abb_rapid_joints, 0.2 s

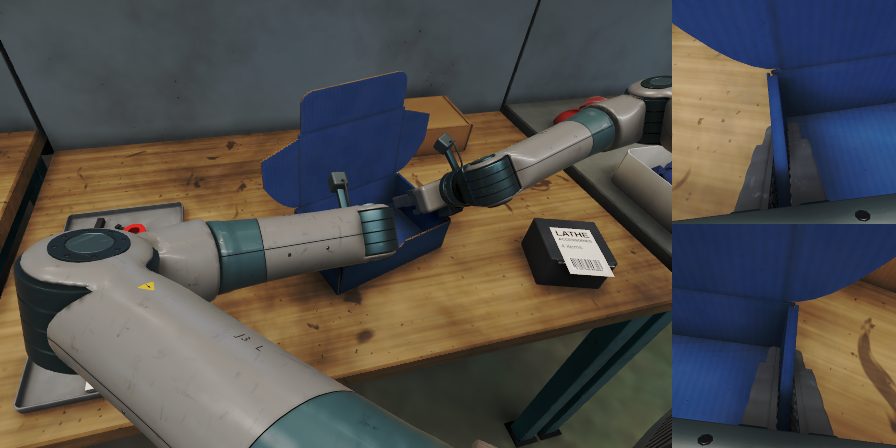R joints 78 39 -101 121 26 -80 -85, 665 -167 28, 71 -3 -70, -4 -100 0, 10. L joints 84 26 -108 116 30 -78 -78, 667 73 24, 70 -3 -71, -3 -100 0, 10. Torso joints 627. Base. Camera 180 366 612, 58 -43 -69, -55 -83 5
T_ROB_R: MoveAbsJ [77.8,38.9,-100.7,120.6,25.7,-80.2,-84.5], vmax, fine, tool0;
T_ROB_R: g_MoveTo 9.6;
T_ROB_L: MoveAbsJ [84.1,26.5,-108.2,115.7,29.9,-78.4,-78.2], vmax, fine, tool0;
T_ROB_L: g_MoveTo 9.6;
Set_torso [627.4];
Set_base [0.0,0.0,0.0];

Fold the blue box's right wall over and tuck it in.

T_ROB_R: MoveAbsJ [75.8,38.4,-102.4,119.8,20.3,-80.4,-82.3], vmax, fine, tool0;
T_ROB_R: g_MoveTo 9.2;
T_ROB_L: MoveAbsJ [83.1,26.4,-109.1,115.8,26.1,-78.6,-77.1], vmax, fine, tool0;
T_ROB_L: g_MoveTo 9.3;
Set_torso [625.6];
Set_base [-0.1,0.0,0.0];
